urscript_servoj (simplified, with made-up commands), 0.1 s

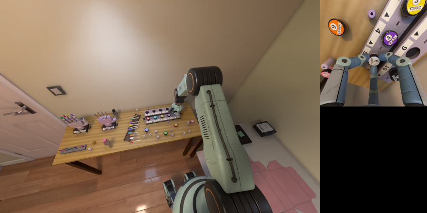R joints 11 53 86 4 30 -8, 535 -109 732, 5 0 -100, 99 -10 5, 24, tips 0 -19 146, 18 11 146, -18 10 146. Torso joints 262. Base. Camera 46 187 1506, 61 -19 -77, -30 -95 0
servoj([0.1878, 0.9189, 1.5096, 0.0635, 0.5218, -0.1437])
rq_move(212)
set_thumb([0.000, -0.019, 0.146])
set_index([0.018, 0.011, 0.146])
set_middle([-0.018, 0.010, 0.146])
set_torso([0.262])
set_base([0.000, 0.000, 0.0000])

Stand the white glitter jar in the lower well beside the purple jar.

servoj([0.1843, 0.9393, 1.4603, 0.0398, 0.5891, -0.1213])
rq_move(238)
set_thumb([0.000, -0.011, 0.143])
set_index([0.008, 0.005, 0.142])
set_middle([-0.008, 0.005, 0.142])
